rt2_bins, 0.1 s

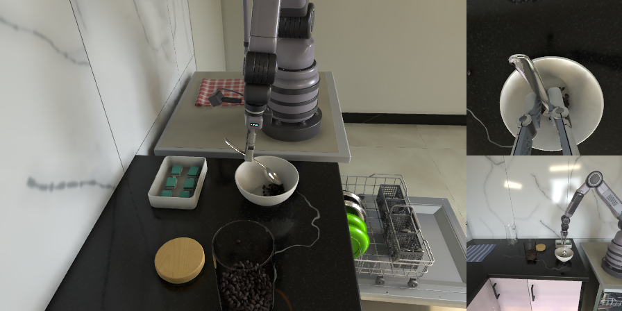R 344 207 1022, 11 -8 -99, -59 -81 -1, 8. Camera 736 704 1494, -46 -65 -60, -79 61 -6

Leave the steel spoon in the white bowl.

0 130 126 124 137 140 128 255
